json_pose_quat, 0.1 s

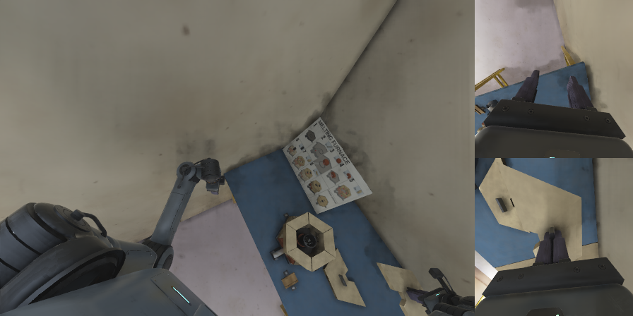R 440 -609 195, 0 0 -100, 79 -61 0, 8. L 341 251 191, 0 0 -100, 86 50 0, 57. Base. Camera 209 35 1018, 34 24 -91, 58 -81 0
{"right": {"position": [0.440, -0.609, 0.195], "rotation": [0.001, -0.896, -0.443, 0.001], "gripper": 0.008}, "left": {"position": [0.341, 0.251, 0.191], "rotation": [0.001, 0.499, 0.867, 0.000], "gripper": 0.057}, "base": [0.000, 0.000, 0.000]}

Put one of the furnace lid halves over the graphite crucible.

{"right": {"position": [0.440, -0.606, 0.198], "gripper": 0.000}, "left": {"position": [0.342, 0.250, 0.192]}}
